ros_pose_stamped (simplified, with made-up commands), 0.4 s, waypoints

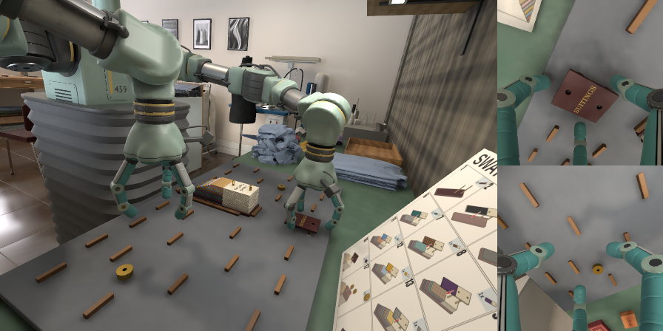R 403 -210 112, 0 0 -100, 50 -87 0, 74, tips 0 -45 147, 39 22 146, -39 22 147. L 631 19 40, 0 0 -100, -50 -87 0, 84, tips 0 50 147, 43 -25 146, -43 -25 147. Base. Camera 693 -481 330, -39 86 -34, 90 44 8
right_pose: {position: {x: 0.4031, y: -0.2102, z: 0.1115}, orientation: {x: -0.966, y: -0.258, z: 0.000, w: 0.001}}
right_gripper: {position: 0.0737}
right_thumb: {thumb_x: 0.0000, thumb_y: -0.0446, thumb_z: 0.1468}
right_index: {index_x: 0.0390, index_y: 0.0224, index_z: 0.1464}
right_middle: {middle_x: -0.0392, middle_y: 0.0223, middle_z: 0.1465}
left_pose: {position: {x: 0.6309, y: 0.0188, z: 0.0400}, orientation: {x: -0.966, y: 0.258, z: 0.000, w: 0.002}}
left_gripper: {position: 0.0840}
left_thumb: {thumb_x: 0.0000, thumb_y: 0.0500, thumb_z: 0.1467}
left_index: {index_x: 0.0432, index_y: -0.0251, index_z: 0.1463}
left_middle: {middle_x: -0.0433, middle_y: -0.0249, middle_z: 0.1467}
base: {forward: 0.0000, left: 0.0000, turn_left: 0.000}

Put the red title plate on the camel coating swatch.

right_pose: {position: {x: 0.4031, y: -0.2102, z: 0.1114}, orientation: {x: -0.966, y: -0.258, z: 0.000, w: 0.001}}
right_gripper: {position: 0.0408}
right_thumb: {thumb_x: 0.0000, thumb_y: -0.0262, thumb_z: 0.1468}
right_index: {index_x: 0.0237, index_y: 0.0134, index_z: 0.1464}
right_middle: {middle_x: -0.0239, middle_y: 0.0134, middle_z: 0.1466}
left_pose: {position: {x: 0.6310, y: 0.0189, z: 0.0318}, orientation: {x: -0.966, y: 0.258, z: 0.000, w: 0.002}}
left_gripper: {position: 0.0842}
left_thumb: {thumb_x: 0.0000, thumb_y: 0.0498, thumb_z: 0.1468}
left_index: {index_x: 0.0434, index_y: -0.0253, index_z: 0.1463}
left_middle: {middle_x: -0.0439, middle_y: -0.0247, middle_z: 0.1467}
base: {forward: 0.0002, left: 0.0001, turn_left: 0.000}
